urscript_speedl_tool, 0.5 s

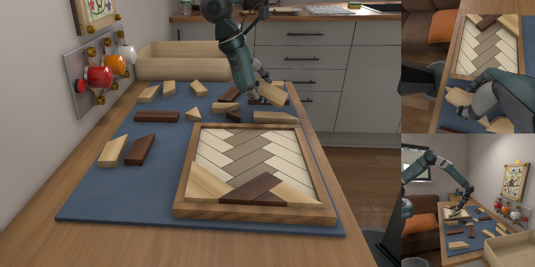R 158 281 735, 67 62 41, -22 69 -69, 23, tips 15 20 124, 15 72 125, 7 44 65. Base. Camera 382, -1 48 88, 100 2 0

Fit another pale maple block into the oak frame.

speedl(in_tool([0.025, 0.039, -0.071, -0.49, 0.17, 1.12]), a=5)
rq_move(232)
set_thumb([0.000, 0.000, 0.000])
set_index([0.000, 0.000, 0.000])
set_middle([0.000, 0.000, 0.000])
set_base([0.000, 0.000, 0.000])
